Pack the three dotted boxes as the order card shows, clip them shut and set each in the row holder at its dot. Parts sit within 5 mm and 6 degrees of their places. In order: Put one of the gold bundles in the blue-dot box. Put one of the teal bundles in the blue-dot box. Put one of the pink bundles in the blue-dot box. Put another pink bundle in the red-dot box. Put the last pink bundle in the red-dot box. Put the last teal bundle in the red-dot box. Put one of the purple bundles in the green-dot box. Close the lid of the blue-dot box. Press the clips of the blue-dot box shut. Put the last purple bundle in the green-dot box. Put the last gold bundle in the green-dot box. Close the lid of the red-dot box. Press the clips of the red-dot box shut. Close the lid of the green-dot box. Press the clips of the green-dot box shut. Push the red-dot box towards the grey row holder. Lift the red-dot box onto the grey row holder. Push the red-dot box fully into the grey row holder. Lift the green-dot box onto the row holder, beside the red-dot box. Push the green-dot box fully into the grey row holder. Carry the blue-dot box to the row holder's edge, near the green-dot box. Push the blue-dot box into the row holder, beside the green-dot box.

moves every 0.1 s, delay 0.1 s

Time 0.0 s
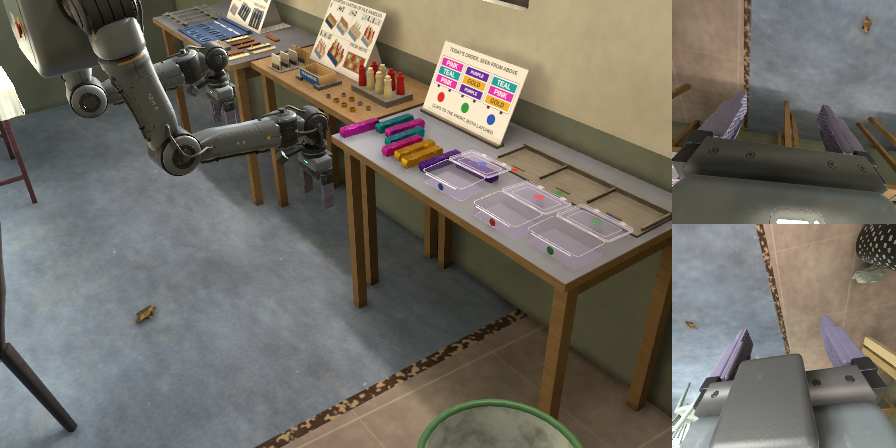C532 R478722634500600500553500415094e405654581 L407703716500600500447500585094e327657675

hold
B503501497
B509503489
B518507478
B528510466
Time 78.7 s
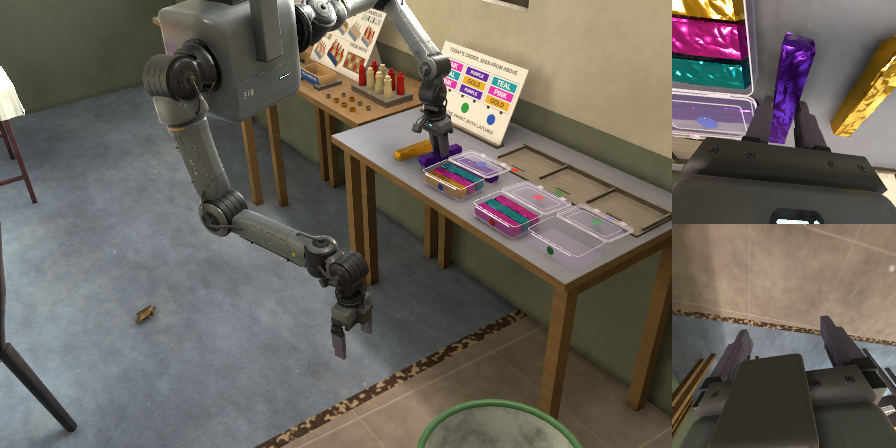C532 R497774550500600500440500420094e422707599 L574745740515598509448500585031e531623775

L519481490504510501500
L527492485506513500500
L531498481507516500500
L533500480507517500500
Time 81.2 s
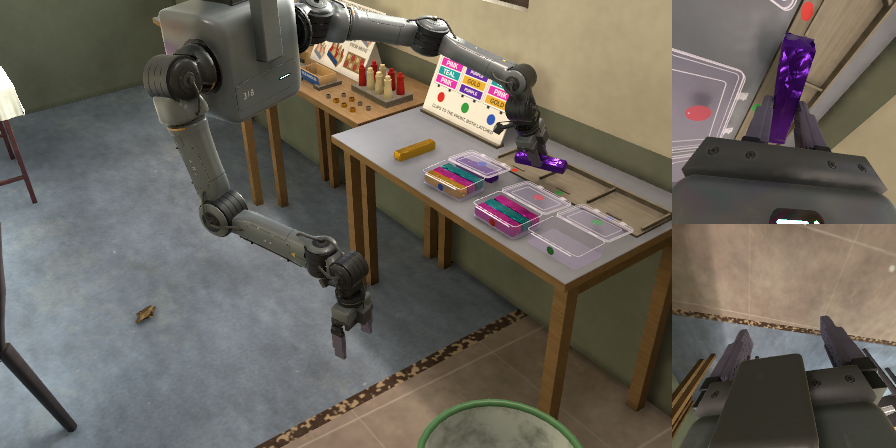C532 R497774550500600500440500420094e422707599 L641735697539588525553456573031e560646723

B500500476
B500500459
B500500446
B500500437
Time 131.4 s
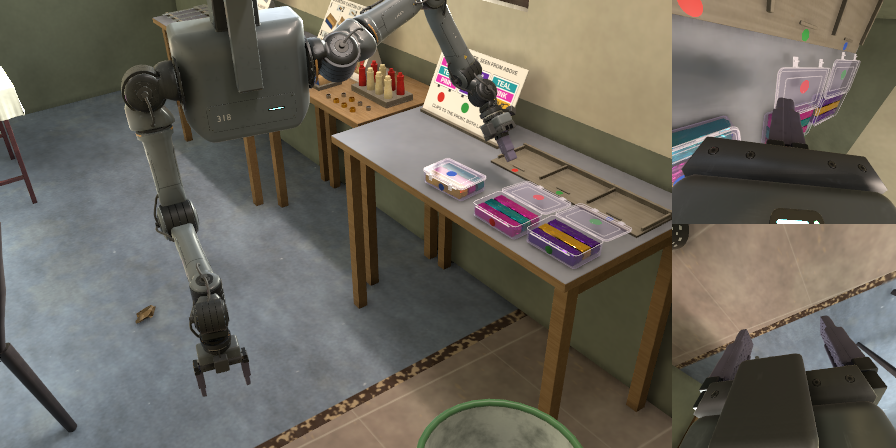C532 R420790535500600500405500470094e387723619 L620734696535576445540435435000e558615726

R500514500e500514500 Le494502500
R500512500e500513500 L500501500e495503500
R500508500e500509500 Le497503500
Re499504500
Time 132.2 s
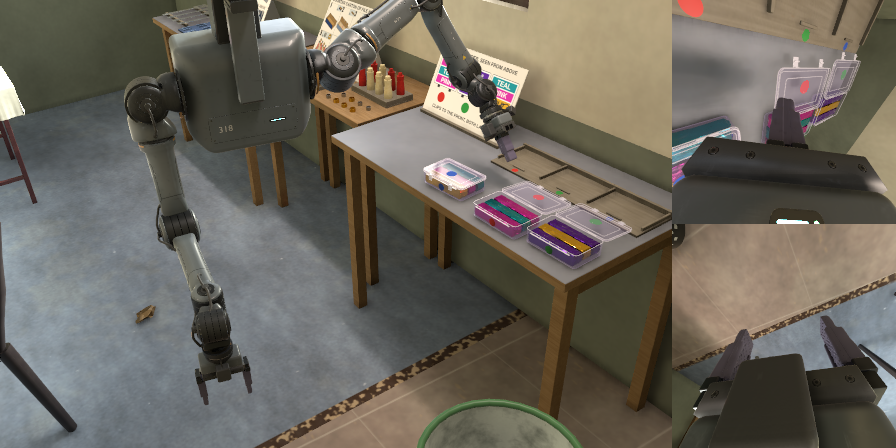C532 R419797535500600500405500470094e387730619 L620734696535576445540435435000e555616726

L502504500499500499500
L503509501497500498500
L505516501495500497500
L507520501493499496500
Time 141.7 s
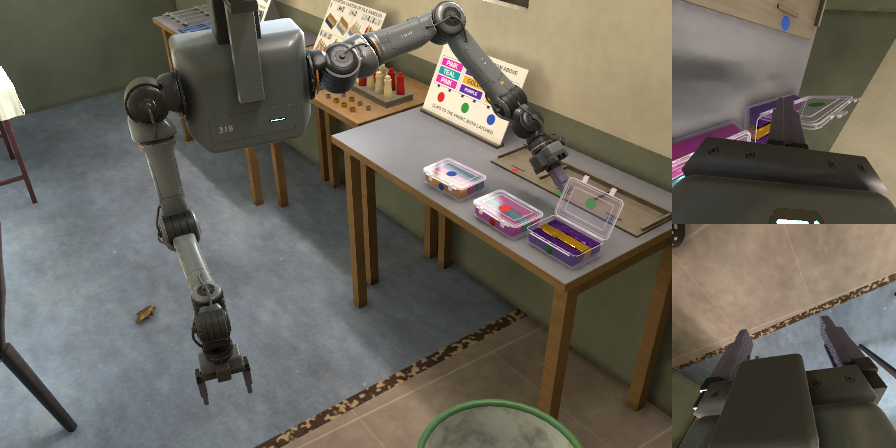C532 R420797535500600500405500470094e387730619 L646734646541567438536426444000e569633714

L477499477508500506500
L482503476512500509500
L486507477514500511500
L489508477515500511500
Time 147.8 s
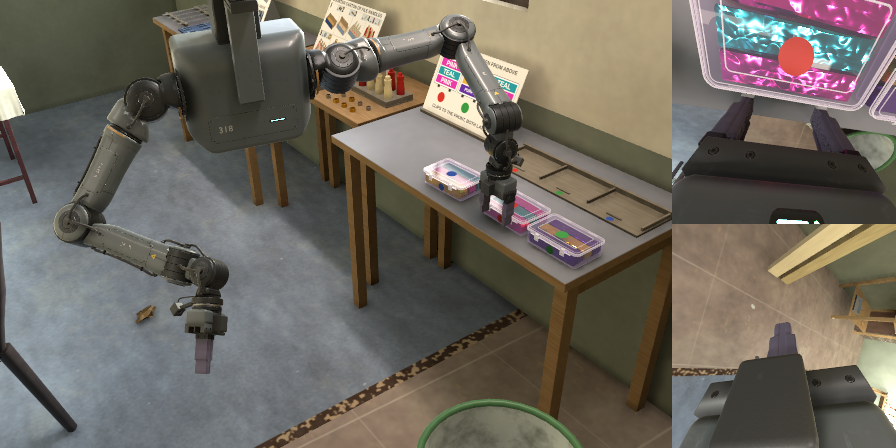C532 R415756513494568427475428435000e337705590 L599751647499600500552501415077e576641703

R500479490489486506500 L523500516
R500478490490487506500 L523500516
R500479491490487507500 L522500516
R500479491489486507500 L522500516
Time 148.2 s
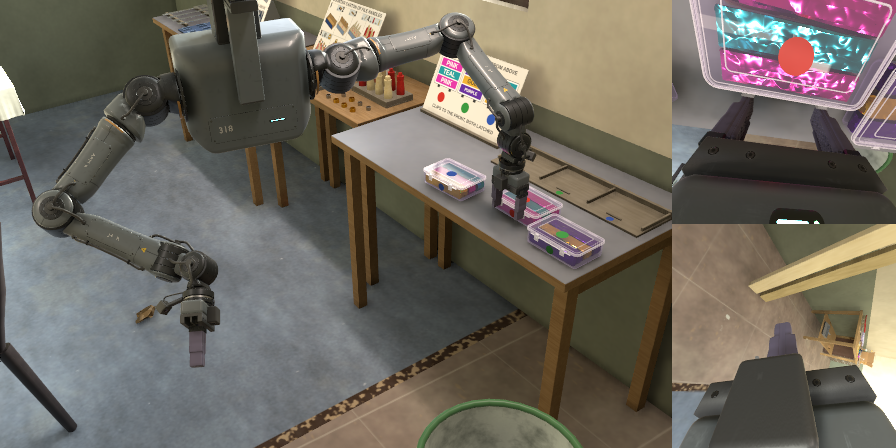C532 R414746509504555417496417444000e331691581 L609751653499600500552500415077e575640703

R500478491489486506500 L523500515
R501479491489487506500 L522500514
R501483493491489505500 L519500512
R501488495494492503500 L515499510
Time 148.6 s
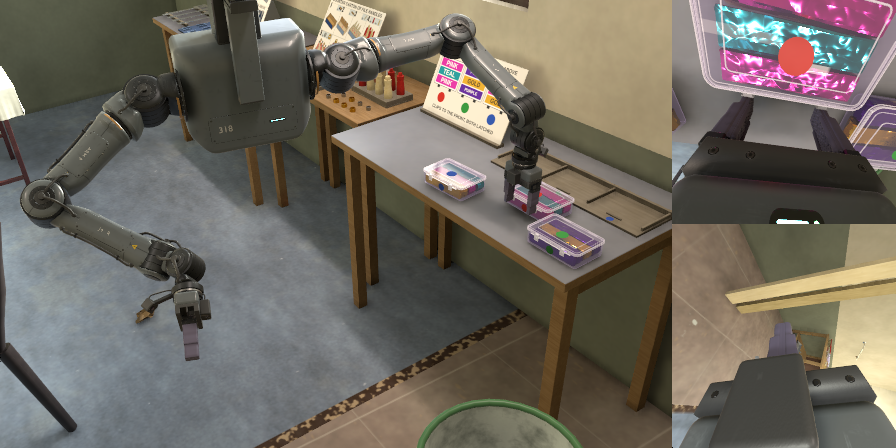C532 R414737505516543411515410459000e327682578 L619751659499600500552501415077e576640703

R500494498497496502500 L508499506
hold
R500500500
hold
R500499499499499500500 L500499500
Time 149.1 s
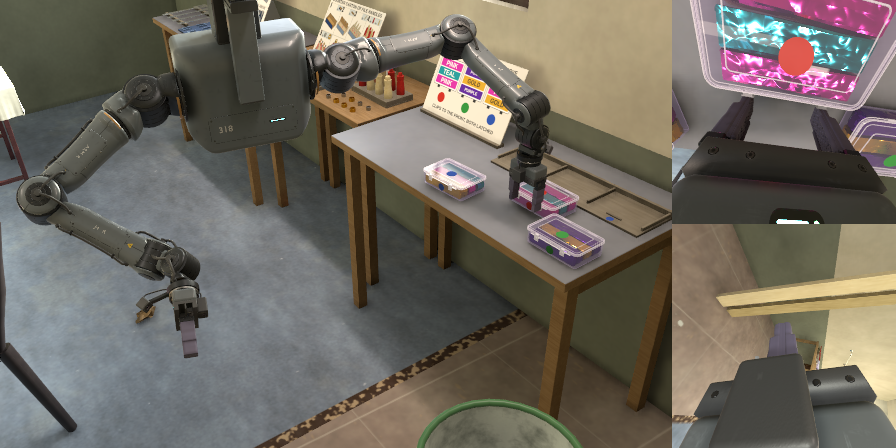C532 R414735504520540411519409464000e326680578 L622751661500600500552500415077e576641702

R500496498498497501500 L497493497500499499500
R500490496496494503500 L494485496500498499460
R500484494494490506500 L492473500500499500460e492488515
R500479492494487509500 L493465507500500499460e489485519
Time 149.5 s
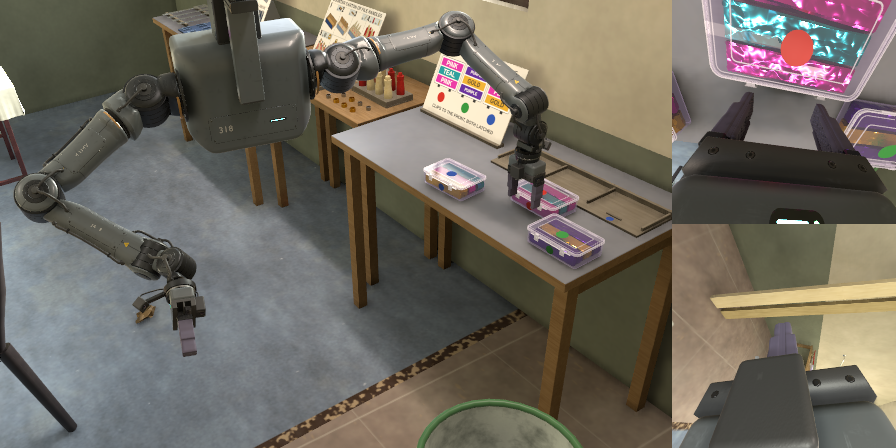C532 R414732503525537410525408469000e324679579 L620747660501600500553500415077e575639704

R499477491495486510500 L496474512503501493500e487485521
R499477491497486511500 L498490516506501486460e488486517
R498476490497487513500 L498500520507501483460
R499476490497487513500 L498502524507502483460
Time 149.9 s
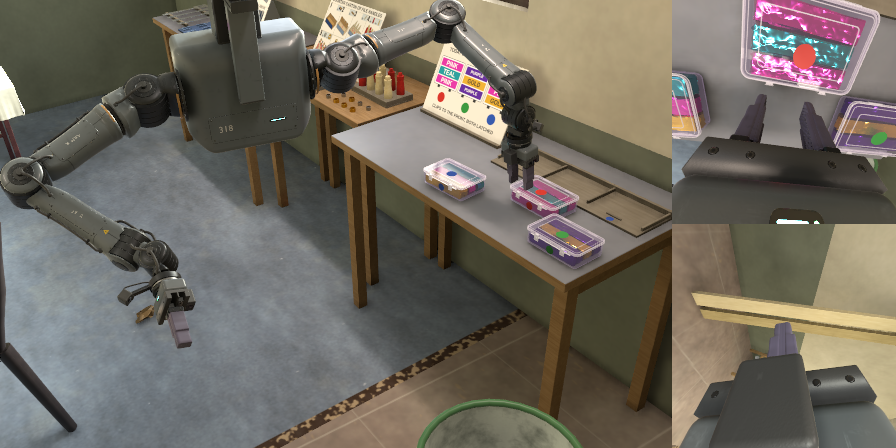C532 R414722499537536415545412482000e318670581 L619738666516599505552496415039e570633712

R500477492498486512500 L499501526506502483463
R499476492498486512500 L498501527506501483500
R498476491497487513500 L497502527507501483500
R498477491497487513500 L497502525507502483500
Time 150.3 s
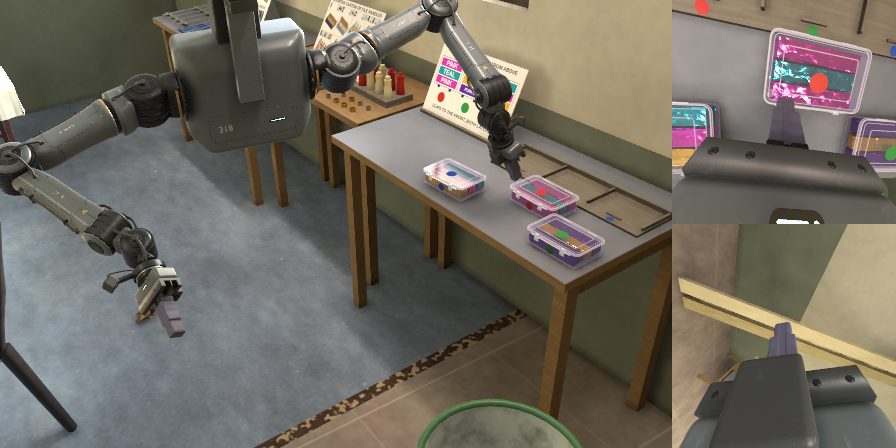C532 R413711495546542422563423497000e314661583 L619738678541590513549491413000e565626718

R499477491497487513500 L498501525506502484500
R499477491497487513500 L498501524506502485500
R499477491497486512500 L498500518505501488500
R498477491498486512500 L498500511503501492500
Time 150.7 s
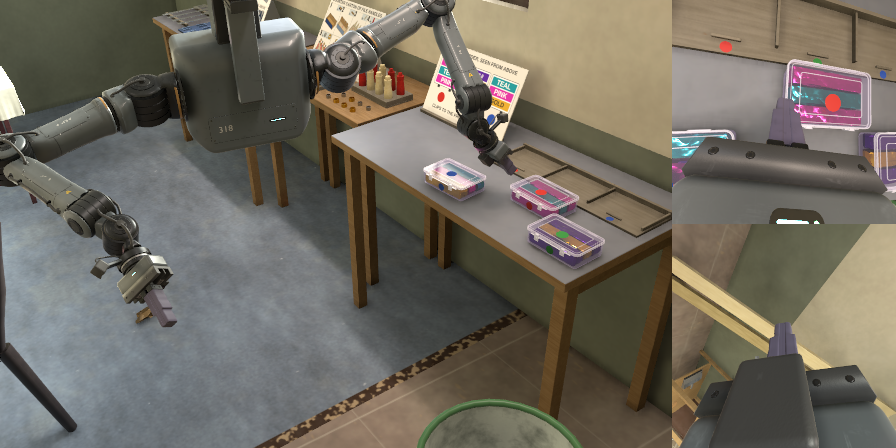C532 R412701492552548430577437514000e313655582 L618739688561577519544487411000e563623719

R498476491497487513500 L499500506502500496500
R498477491497487513500 L500500502
R499478491497487513500 L500500500500500500500
R498477491497487513500
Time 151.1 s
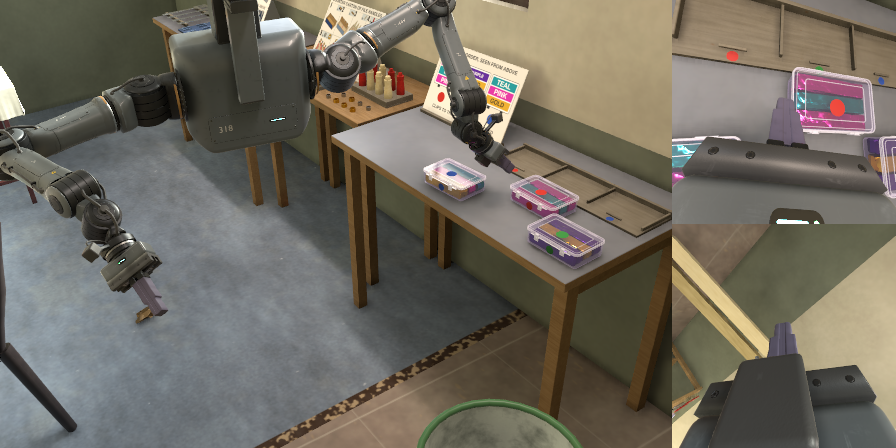C532 R411691488556557439583454532000e315651580 L618739691565573520543487411000e563623719

R498477491498487513500
R497477491498487513500
R497478491497487512500
R497479491497487512500
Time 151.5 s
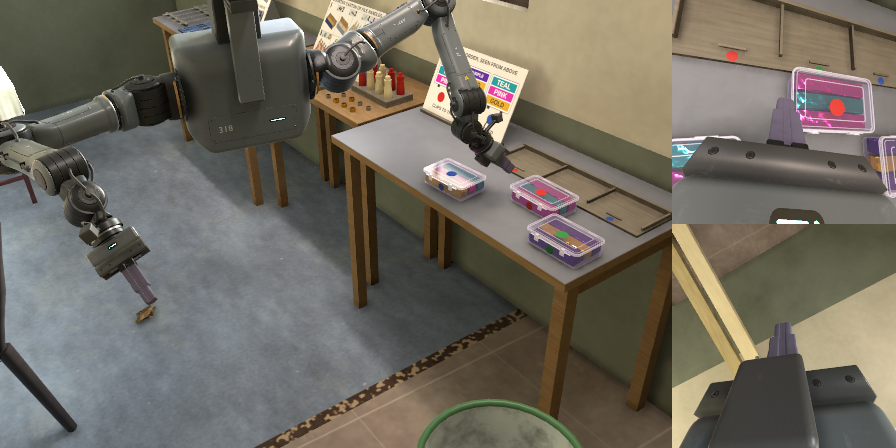C532 R410681484555566448582471550000e320645574 L618739690565573520543487411000e563623719

R498481493498489511500e516481489
R498483494498491509500
R498489495498494506500
R499495498499497504500
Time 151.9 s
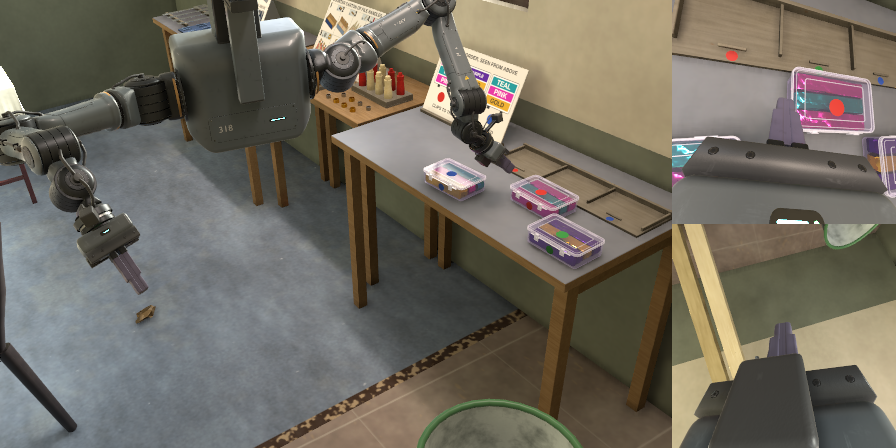C532 R409673481552572455576485564000e327638569 L618739690565573520543487411000e563622719

R500498499
hold
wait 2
L501500499
L501500498 B500500501
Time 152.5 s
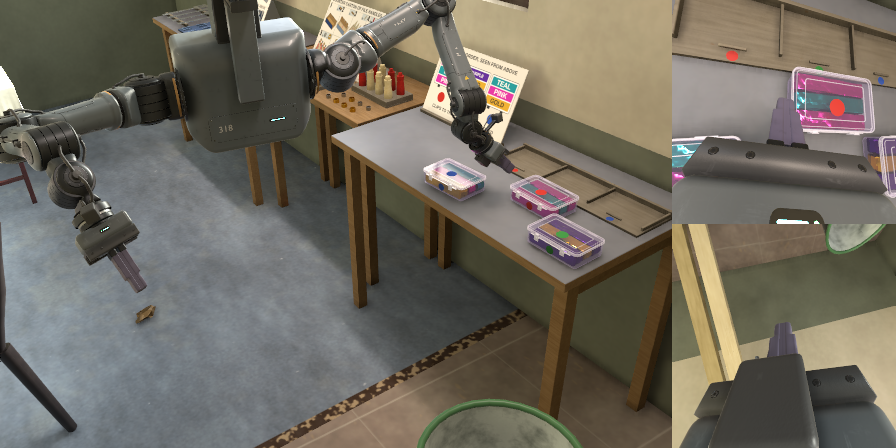C532 R408672480551573455575487565000e328636568 L618739691565573520543487411000e563622719

hold
L500500498500501500500 B500500502
L501500497 B500500503
L501500496 B500500503
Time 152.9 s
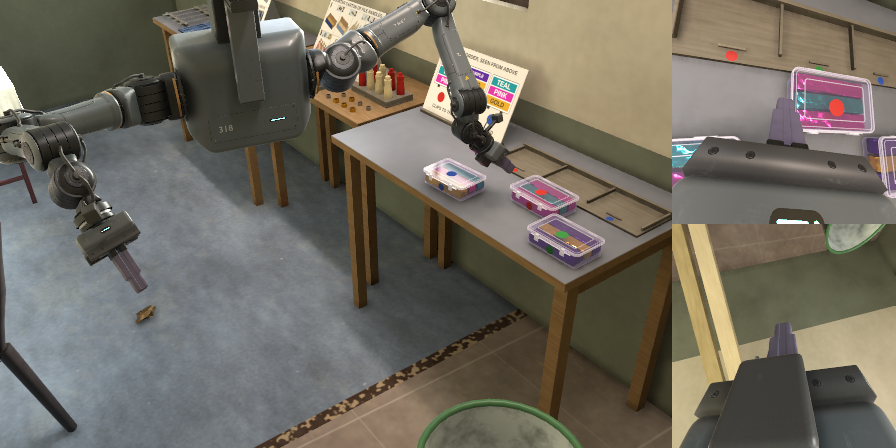C532 R409672480551573455575487565000e329636568 L618739690565573520543487410000e563623719

L501500495 B500500503
L501500494500501500500e500504502 B500500504
L501500494 B500500505
L501500494500501500500 B500500506
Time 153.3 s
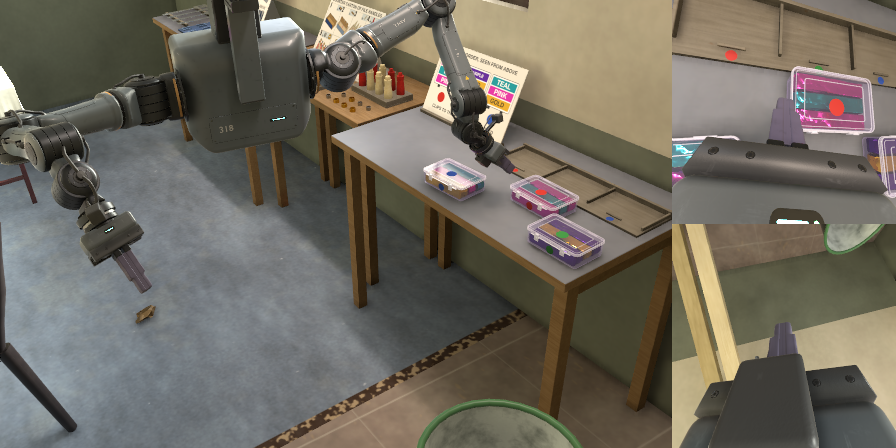C532 R411672480552573456574487566000e330636567 L618739690565573520543487411000e563624721

L502500492500502500500 B500500506
L502500491 B500500507
L502500491500501500500 B500500507
L502500491500501500500 B500500508
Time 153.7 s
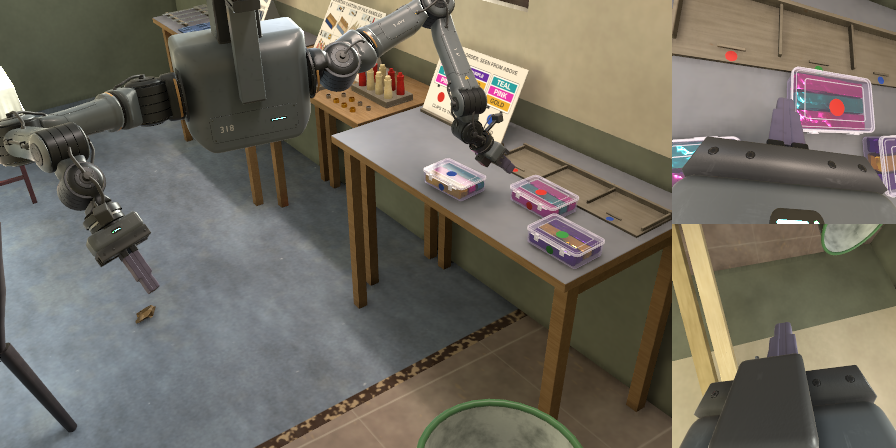C532 R415672480553573457573487567000e331636565 L618739690565573520543487410000e563625722

L502500490500502500500 B500500508
L502500489 B500500509
L502500488500502500500 B500500510
L502500487500502500500 B500500510
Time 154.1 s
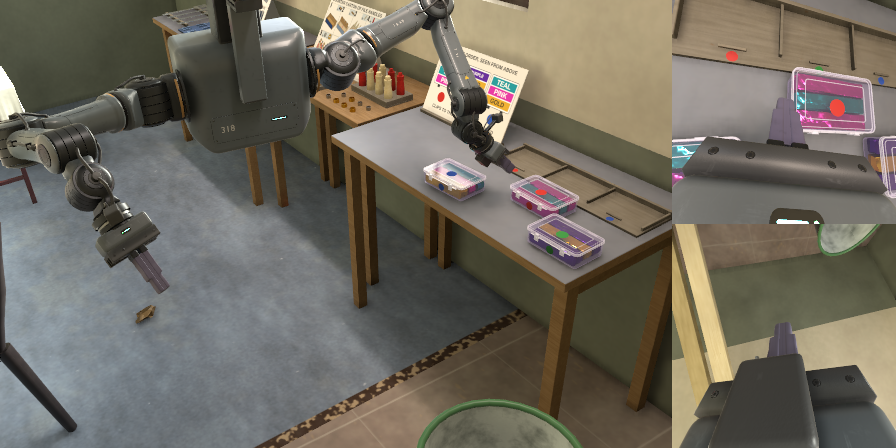C532 R419672479554573458571487569000e334636562 L618739691565573520543487411000e563627724

L503500487500502500500 B500500511
L503500486500502500500 B500500511
L502500486500502500500 B500500512
L503500484500503500500 B500500512
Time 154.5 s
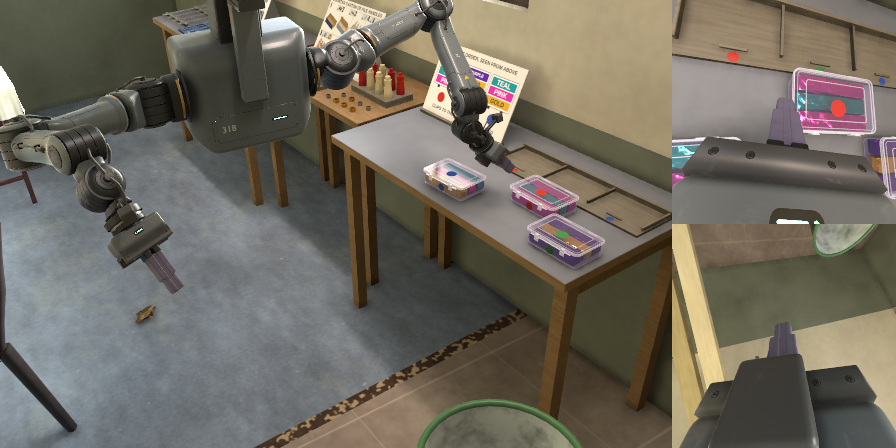C532 R425672479555573460569487571000e337636559 L618739691565573521543487411000e563629727

L503500484500503500500 B500500513
L503500483500502500500 B500500514
L503500483500502500500 B500500514
L503500482500503500500 B500500514
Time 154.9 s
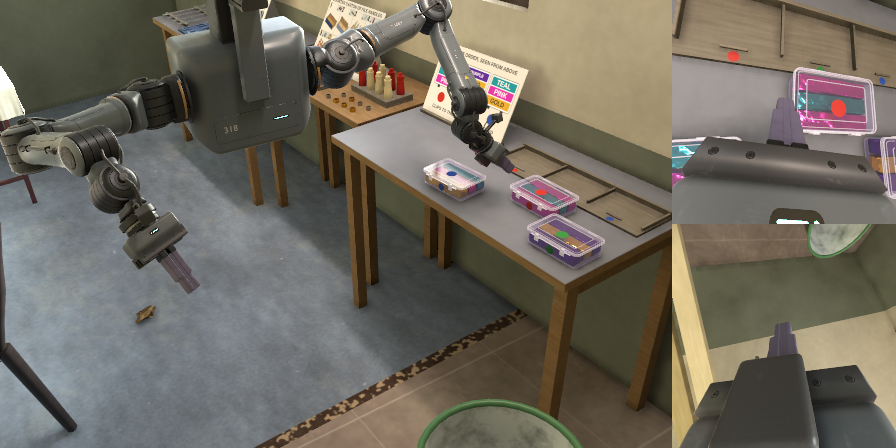C532 R433672478557573462566487574000e342636555 L618739691565573521543487411000e563632729

L503500482500503500500 B500500515
L504500481500503500500 B500500516
L504500481500503500500 B500500516
L504500480500503499500 B500500516
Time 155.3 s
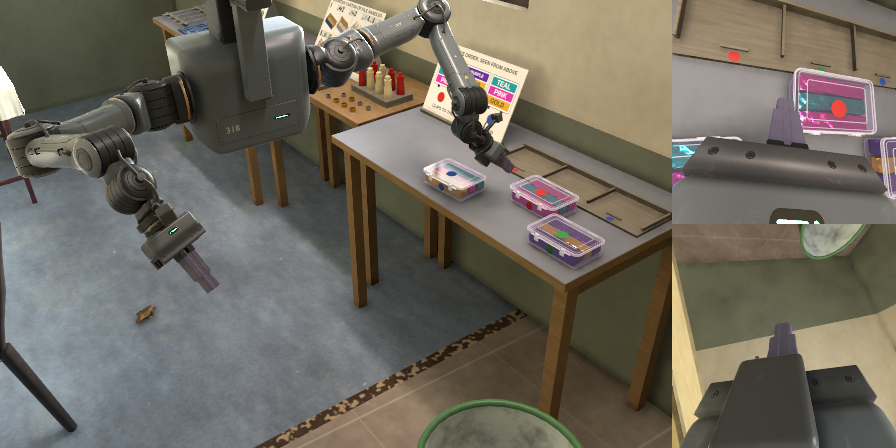C532 R441672479558573465563487577000e347636551 L618739691565573521543487411000e562635732

L504500479500504500500 B500500517
L504500478500504500500 B500500518
L504500478500503500500 B500500518
L504500478500503500500 B500500518
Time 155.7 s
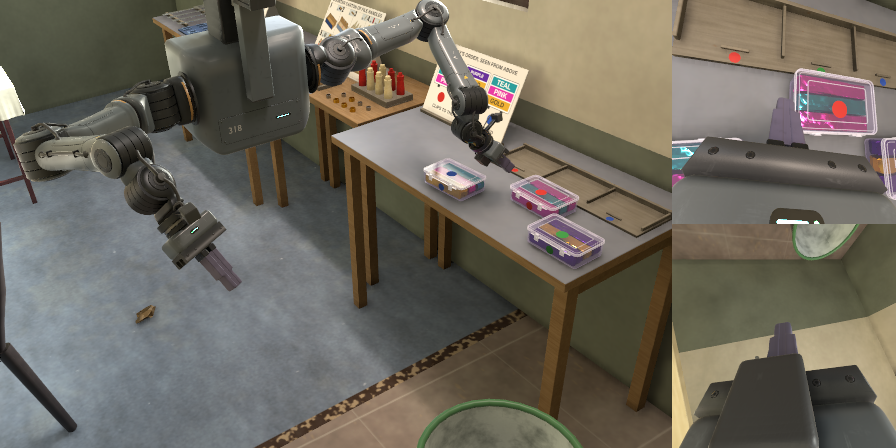C532 R451672479560573468558487580000e353636547 L618739692565573521543487411000e561639736

L504500477500504500500 B500500518
L504500476500504500500 B500500519
L504500476500504500500 B500500520
L505500476500504500500 B500500520
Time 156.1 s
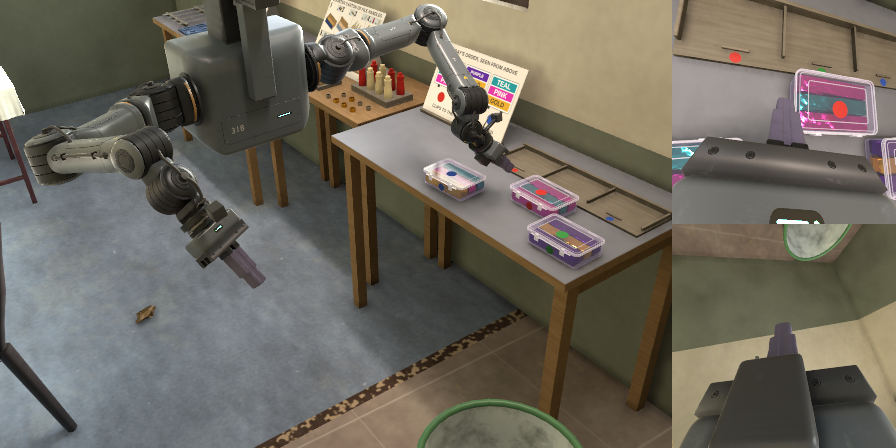C532 R461672480562573472554487583000e360636542 L618739692565573521543487411000e561643739

L505500476500504500500 B500500520
L505500474500504500500 B500500521
L504500474500504500500 B500500521
L504500474500504500500 B500500521
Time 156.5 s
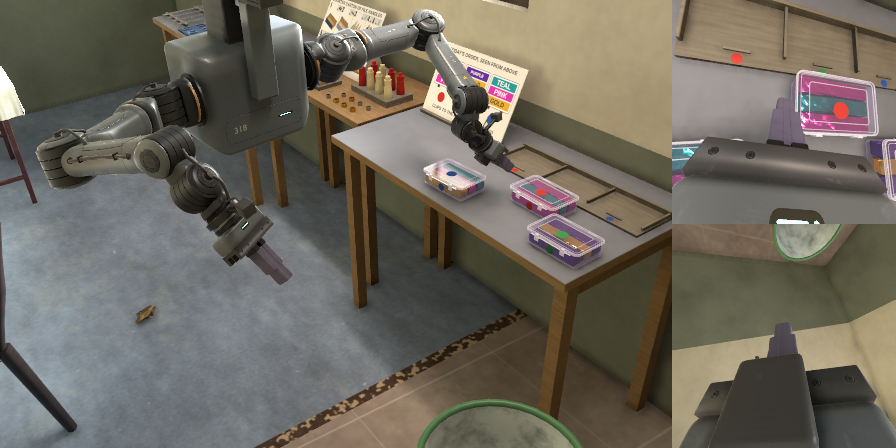C532 R473672483563573476548487586000e367636538 L618739693565573521543487411000e559648742

L505500474500504500500 B500500522
L505500473500504500500 B500500522
L505500472500504500500 B500500522
L506500472500504500500 B500500523
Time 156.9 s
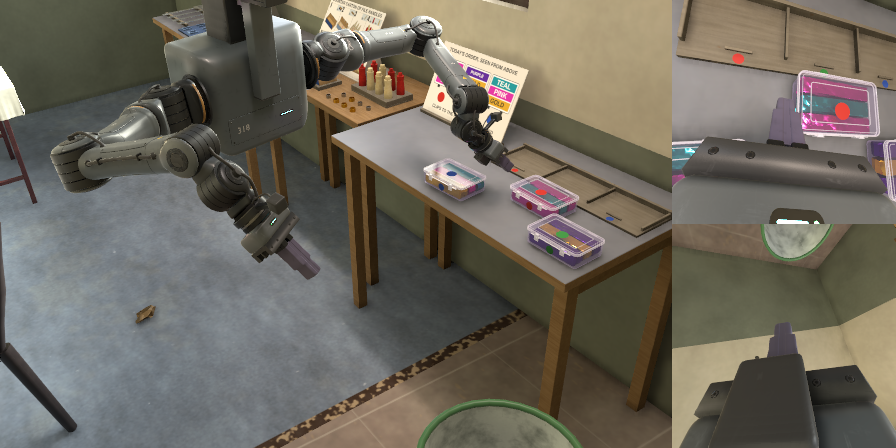C532 R485672485565573480543487590000e376636534 L618739693565573521544487411000e558653744

L506500472500504499500 B500500523
L505500473500505499500 B500500523
L505500472500505500500 B500500523
L505500471499504500500 B500500524
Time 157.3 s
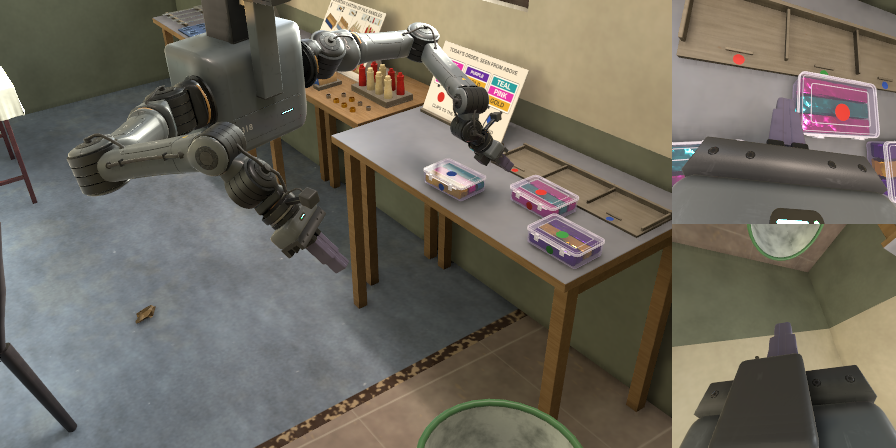C532 R497672489566573484536487592000e385636530 L618739694565573521544487411000e556658746

R500500500 L506500470500504500500 B500500524
L505500471500505500500e510506483 B500500524
L505500470500505500500 B500500524
L506500470500505500500 B500500524
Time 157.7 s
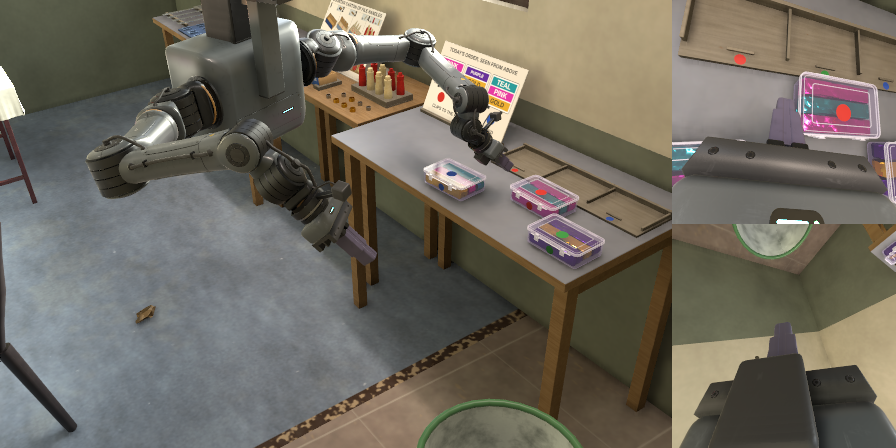C532 R510672495567573489529487595000e395636527 L618739694565573521544486411000e554661747

L506500470500505500500 B500500524
L506500470500505500500 B500500525
L506500470500505500500 B500500525
L506500470500505500500 B500500525
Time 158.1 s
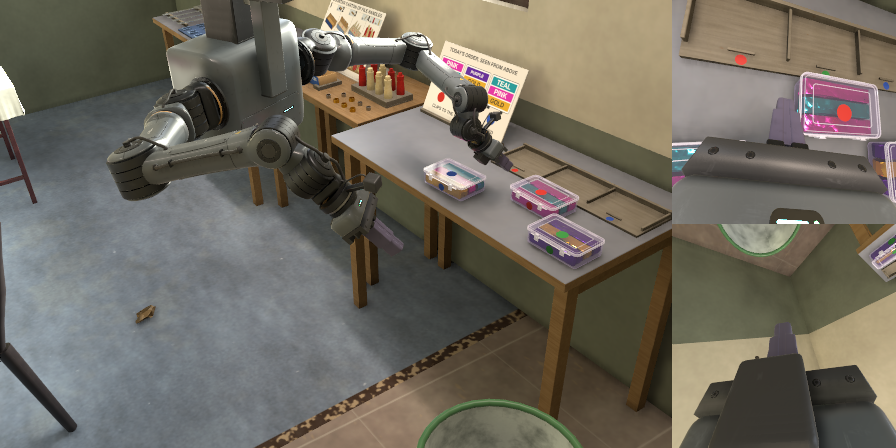C532 R523672501568573494522487597000e406636524 L618739695565573522544487411000e551665748

L505500469500505500500 B500500525
L505500469500505500500 B500500525
L506500469500504500500 B500500525
L507500470500504500500 B500500525
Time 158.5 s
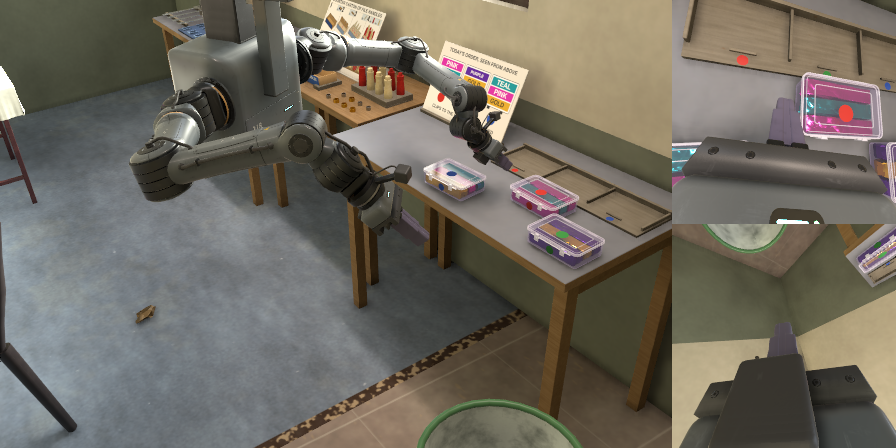C532 R535672508568573500515487598000e417637522 L617739695565573522545487411000e549668749

L506500469500505500500 B500500525
L505500469500505500500 B500500525
L506500469499505500500 B500500526
L506500469499505500500 B500500526
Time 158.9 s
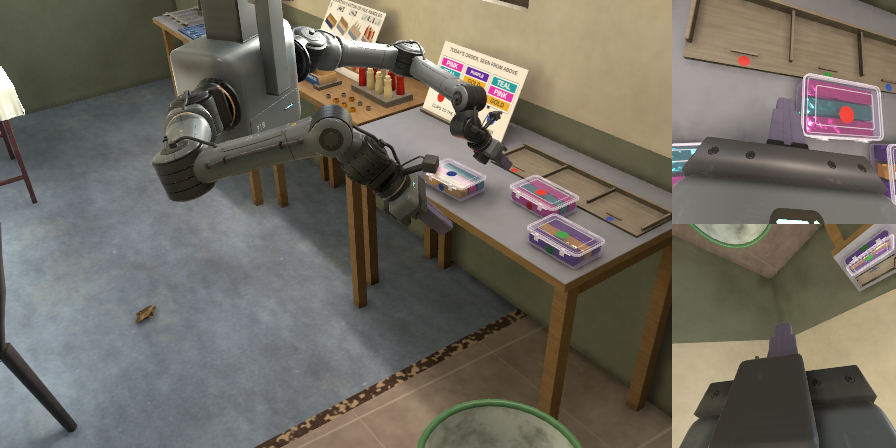C532 R547672516568573505507487599000e428637521 L617739696564573522545487412000e546670749

L506500470500505499500 B500500525
L506500469500505499500 B500500525
L506500469500505500500 B500500525
L506500469500505500500 B500500525
